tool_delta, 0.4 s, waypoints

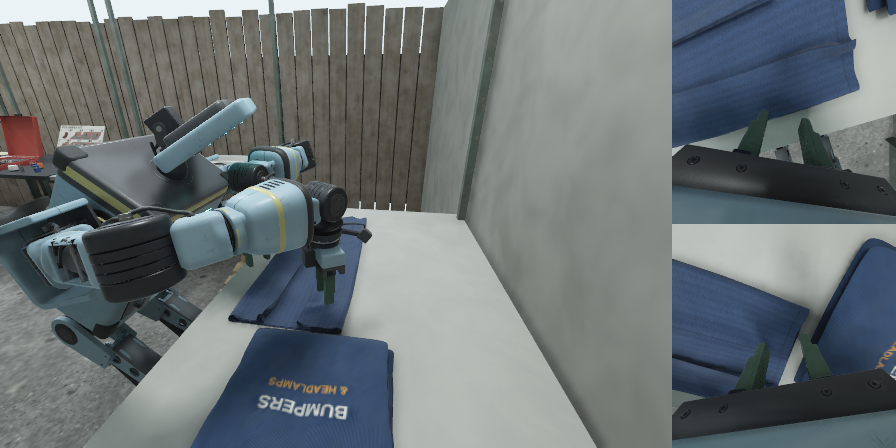R -25 394 543, 0 100 -1, 36 0 -93, 40. L -201 380 670, 0 100 1, -69 0 -73, 40. Base. Camera 481, 0 39 92, 100 0 0

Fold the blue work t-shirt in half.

R506503522499500546500 L542566524499500447500 B500500500
